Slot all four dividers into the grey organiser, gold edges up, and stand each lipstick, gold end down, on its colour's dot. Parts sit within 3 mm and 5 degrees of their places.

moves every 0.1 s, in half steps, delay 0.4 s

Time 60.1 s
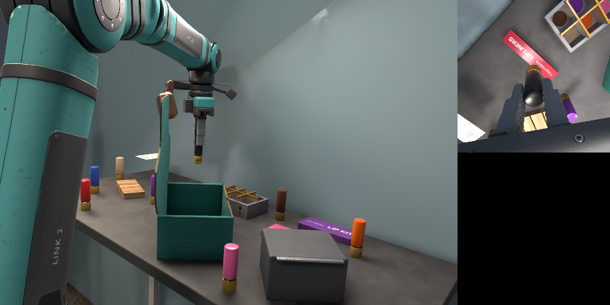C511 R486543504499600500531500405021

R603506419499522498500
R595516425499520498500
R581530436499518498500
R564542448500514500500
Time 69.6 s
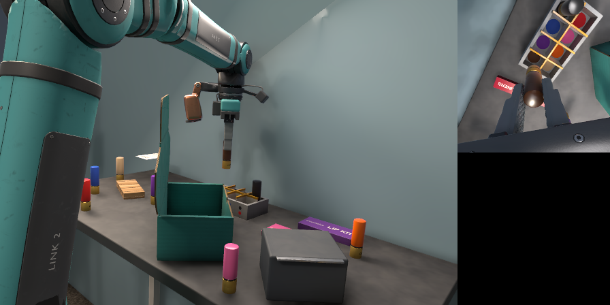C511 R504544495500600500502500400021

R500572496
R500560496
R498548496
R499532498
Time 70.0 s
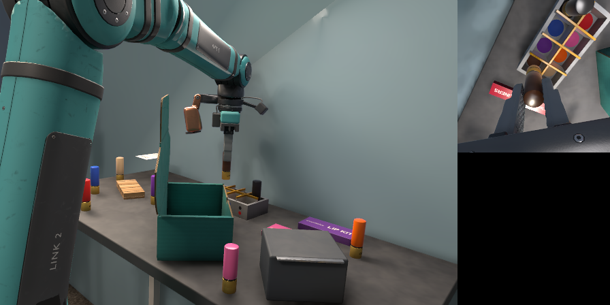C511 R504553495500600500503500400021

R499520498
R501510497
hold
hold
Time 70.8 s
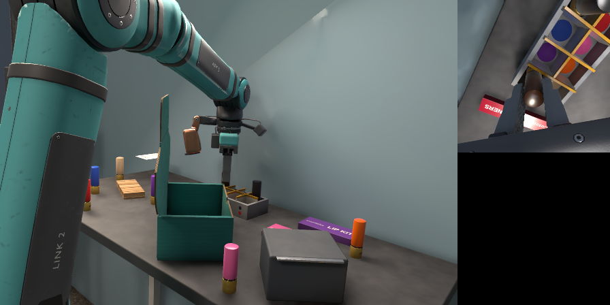C511 R504565495500600500503500400021

hold
R501486497
R501470497
R495454498
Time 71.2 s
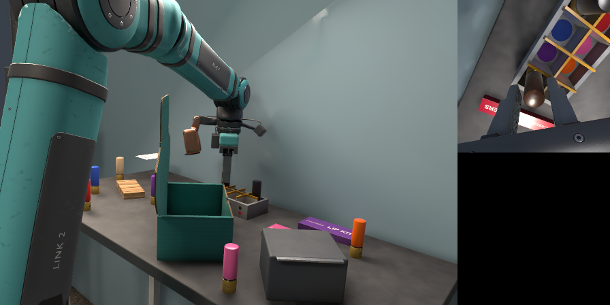C511 R504565495499600500503500400032

R486442498
R461440501
R431442503
R399450505500500500510
R376460504
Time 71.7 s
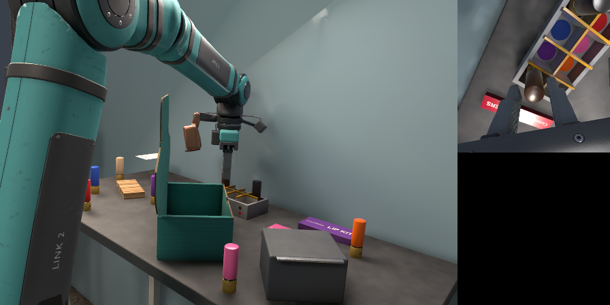C511 R504562495500600500503500400032

R365472499
R361482490
R360488479
R361494466
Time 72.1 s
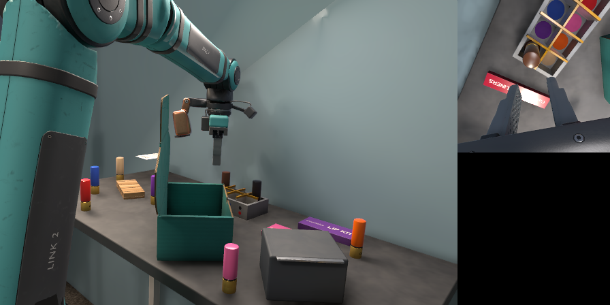C511 R495553495500600500503500400041

R364502455
R366504445
R371508436
R374508428
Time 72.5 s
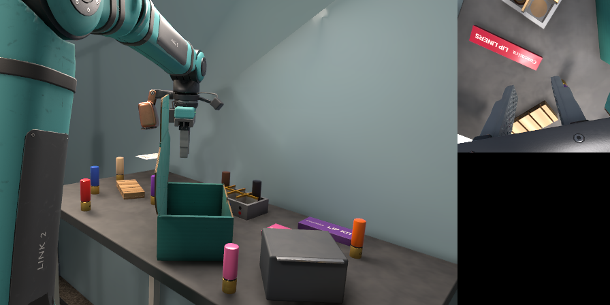C511 R473549494500600500503500400042

R378510422
R382512418
R392516420
R404522426
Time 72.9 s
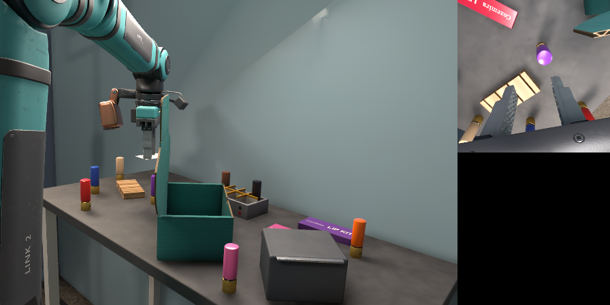C511 R451550487500600500503500400042

R424524441
R444520455
R468512473
R483506486
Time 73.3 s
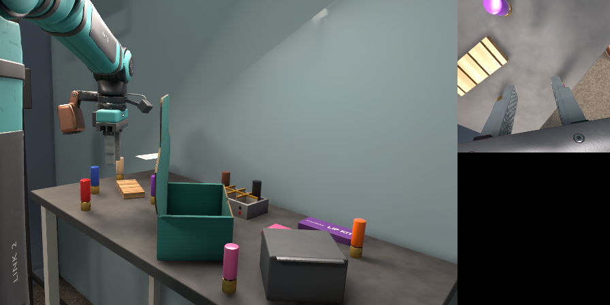C511 R432553474500600500503500400042

hold
hold
hold
R498512496
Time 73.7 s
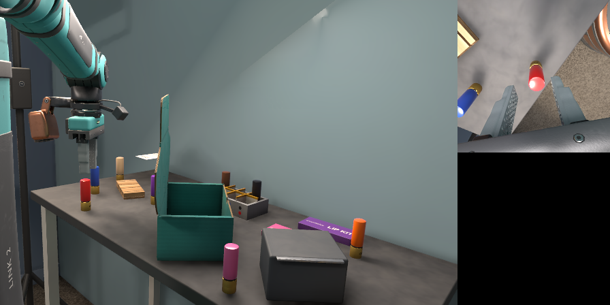C511 R421556466500600500503500400042

R497528499
R497542499
R499548498
R501542497
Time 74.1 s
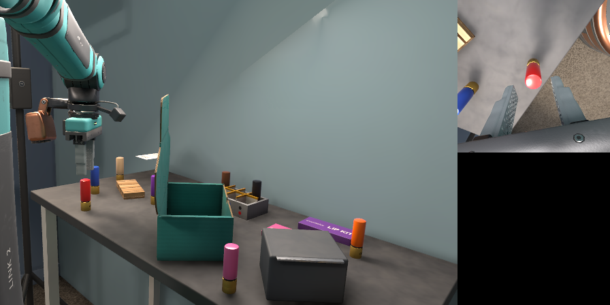C511 R420557465499600500503500400042

R501530497
R501516497
hold
hold
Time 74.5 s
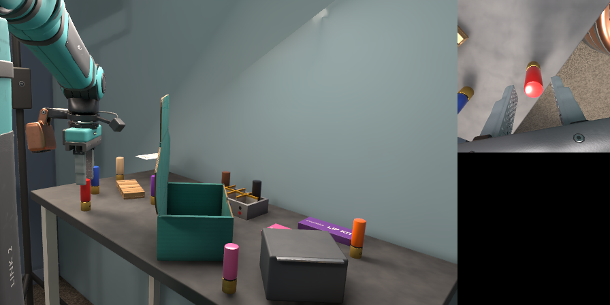C511 R420564465499600500503500400042

R499498498500500500475
hold
hold
hold
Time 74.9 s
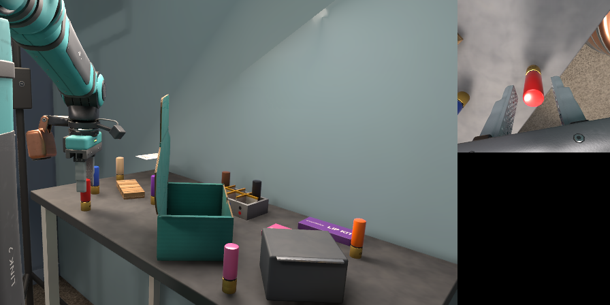C511 R420567465499600500503500400042

hold
R500498496500500500495
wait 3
R499480498
R502460499
R506430504
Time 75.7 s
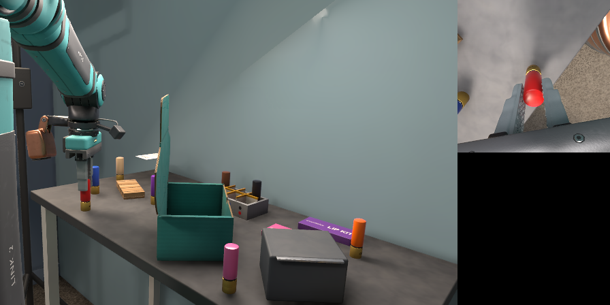C511 R420567465499600500503500400021

R515408508
R531402519
R550410532
R573428548500498500500
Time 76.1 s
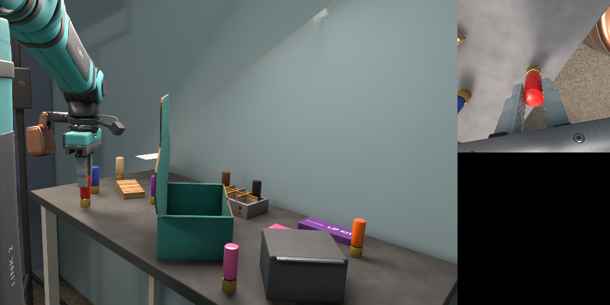C511 R420563465499600500503500400021

R590444562
R605460568501496497500
R613470569501496497500
R621478565501494497500
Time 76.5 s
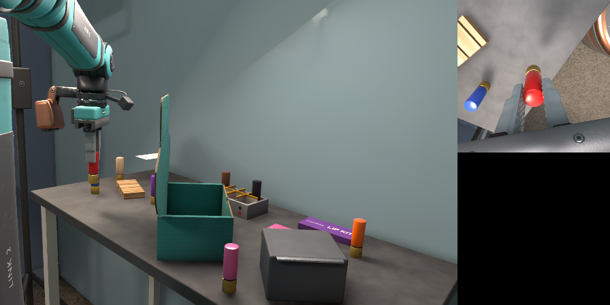C511 R425549469499600500503500400021

R626480558
R631482545500494500500
R634484533502494499500
R636488512502494499500
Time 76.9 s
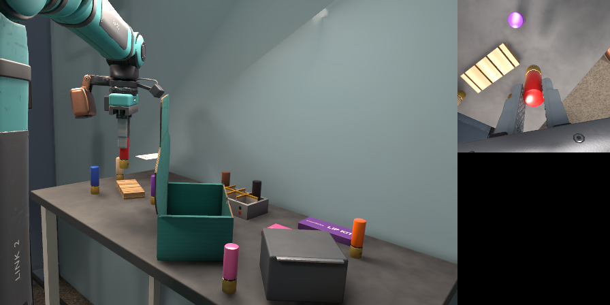C511 R442542481499600500506500400021

R637490496501494497500
R637494476499494498500
R635498464499494498500
R631502450
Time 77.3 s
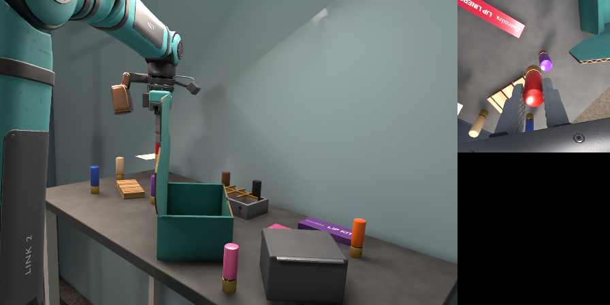C511 R463540489499600500509500400021

R627506441499496498500
R624510434502496499500
R620512431502496499500
R609514436
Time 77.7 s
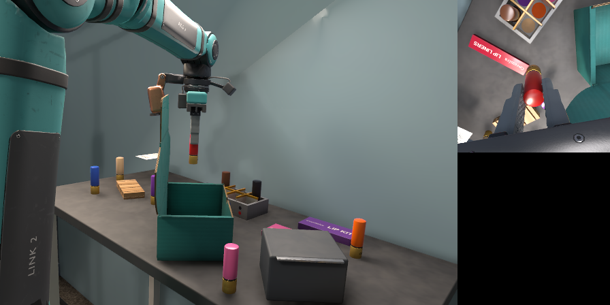C511 R485540486499600500512500401021

R595514443499496498500
R570510456
R547506469
R525502482
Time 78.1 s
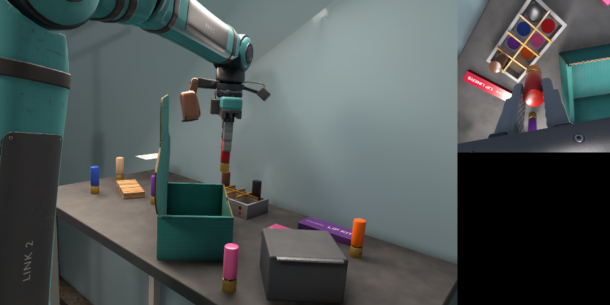C511 R505541477499600501515501401021

hold
hold
hold
hold
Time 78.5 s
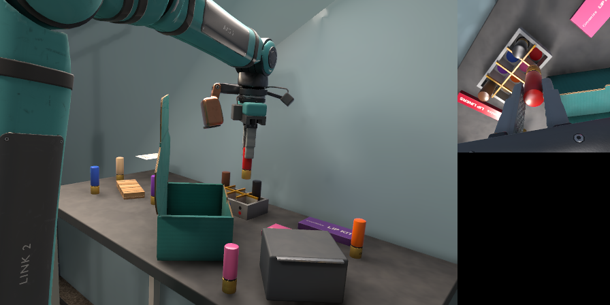C511 R517543470499600500516500401021

R500512496
R500530496
R500556496
R499572498
R499578498
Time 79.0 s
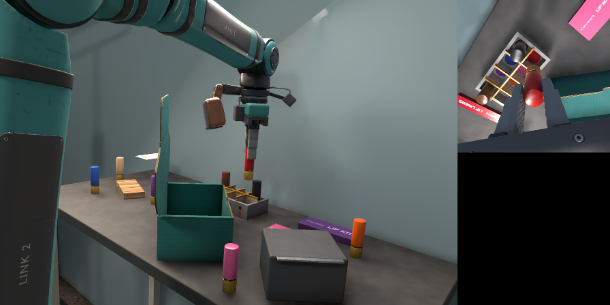C511 R518544470500600500516500401021

R499572498
R499560498
R499546498
R498532496
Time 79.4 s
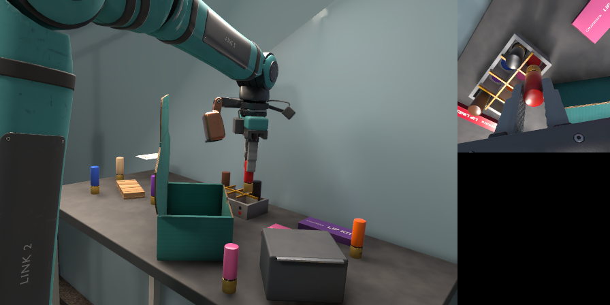C511 R518553470500600500516500401021

R499520498
R499510498
hold
hold
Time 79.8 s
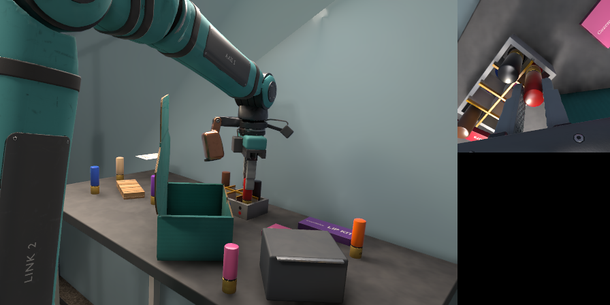C511 R518563470500600500516500401021

R499500498500500500511
hold
hold
hold
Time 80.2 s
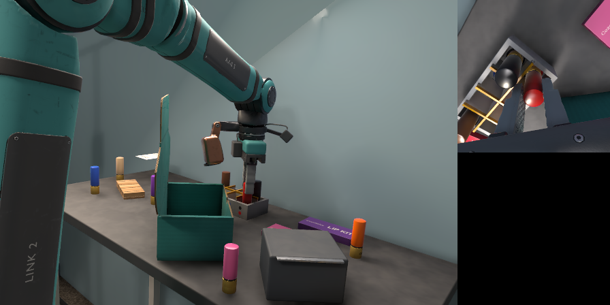C511 R518565470500600500516500401021

R499494498
R499478498
R499460498
R489442505501504502500
R476432515501510502500
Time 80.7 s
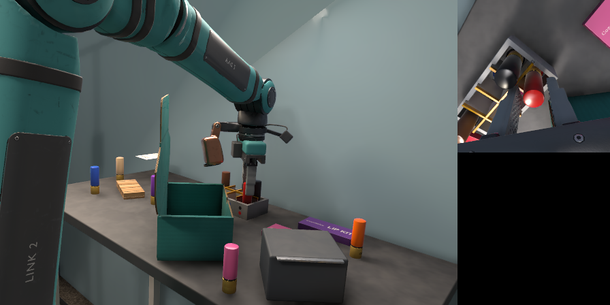C511 R518565470500600500516500401032

R449428537500520504500
R422432556499528507510
R398442570499536507500
R382456573501538506500
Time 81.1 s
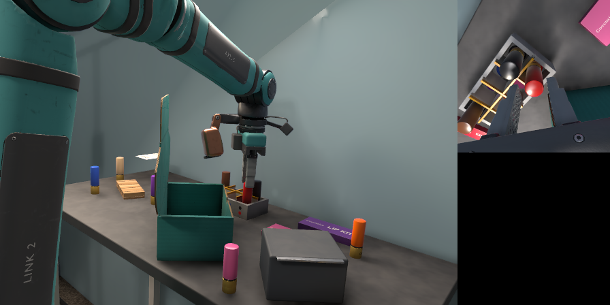C511 R517559470499600500515500401032

R372474571501540502500
R367490564499538498500
R364504554499538494500
R360514545498536492500
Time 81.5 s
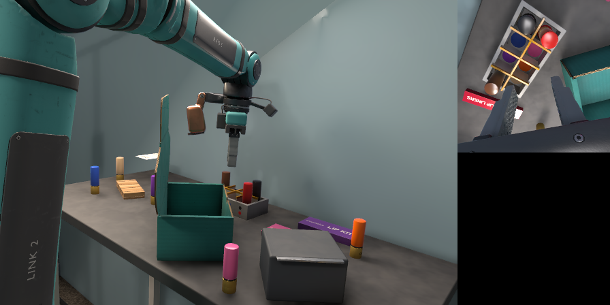C511 R505549479496600500499500400042

R357516533499534494500
R355514525499534494500
R354506517501534497500
R351500512500532500500
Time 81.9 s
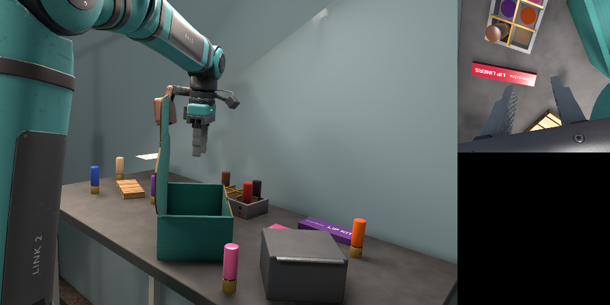C511 R483547489498600500477499403042

R350498510501532502500
R350502510501532502500
R351512512501532502500
R354520513502530504500
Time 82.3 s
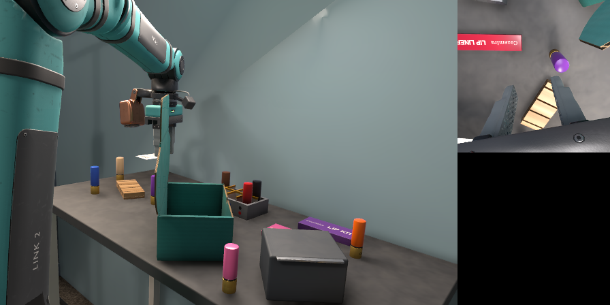C511 R459550493502600499459500409042

R367528513502528504500
R384530512503524503500
R413528507501518502500
R440520504501512502500
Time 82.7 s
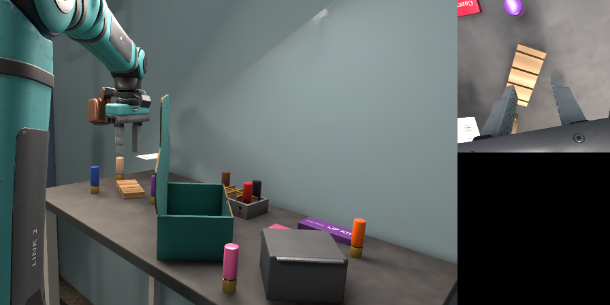C511 R435551495501600499443500418042

R468512502
hold
hold
hold
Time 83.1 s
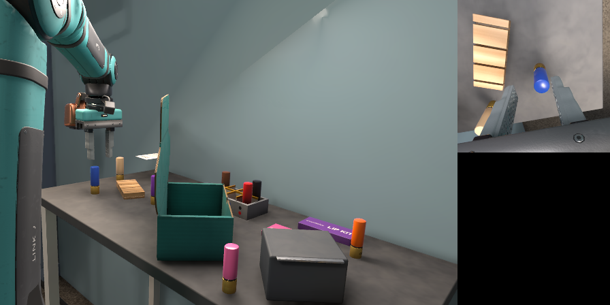C511 R417556497500600500433500426042

hold
R499512498
R499526498
R499542498
R499548498
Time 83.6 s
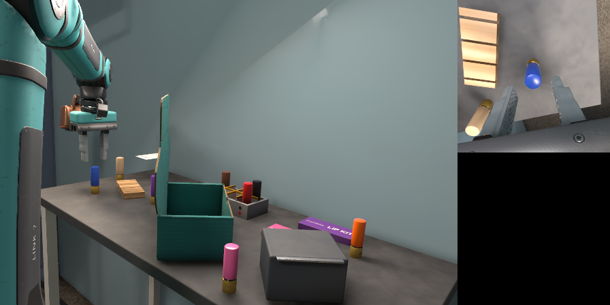C511 R414557497500600500432500427042

R501540497
R501530497
hold
hold
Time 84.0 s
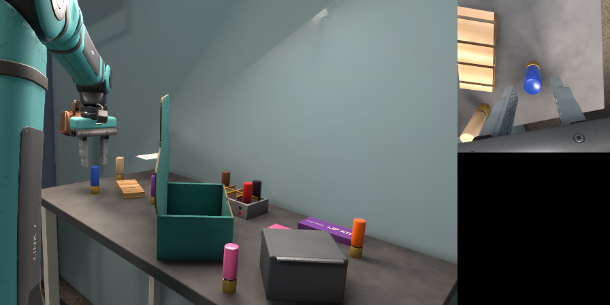C511 R414562498500600500432500427042

hold
R499498498500500500475
hold
hold
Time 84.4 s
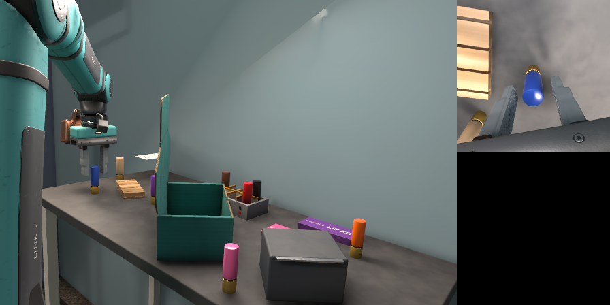C511 R414567498500600500432500427042

hold
hold
R501498497500500500495
hold
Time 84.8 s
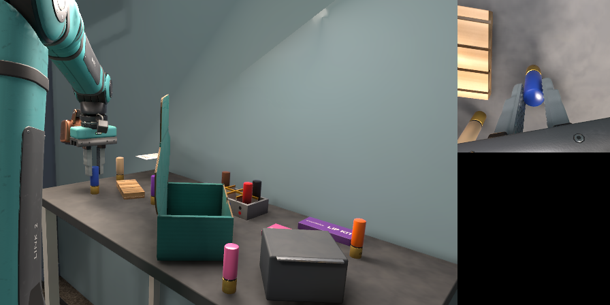C511 R414567498500600500432500427021

hold
R501480497
R501460497
R505424496
R511400495
R527392492
R544398491
R571418487
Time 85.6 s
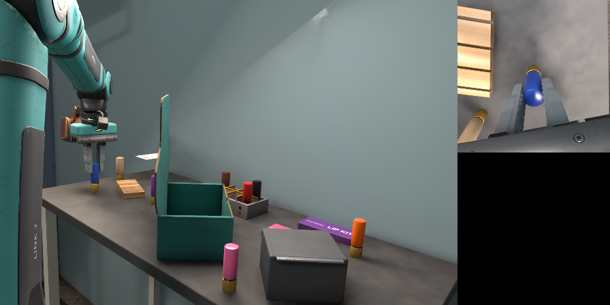C511 R414564498500600500432499427021

R594438483
R613458478
R626472477
R634482475
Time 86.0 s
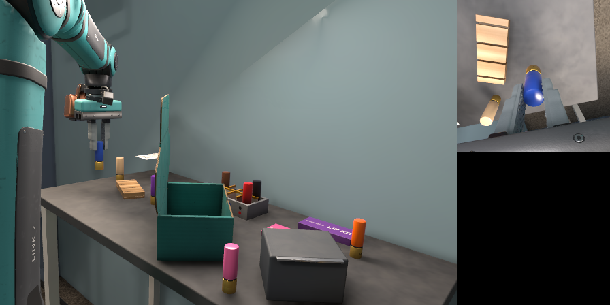C511 R419547497499600500432499427021

R637490476
R639494475
R639496475
R638496474
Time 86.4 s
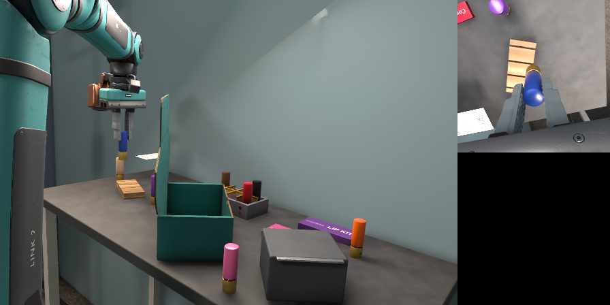C511 R437541494499600500432499427021

R636496474
R636496474
R639498475
R639498475
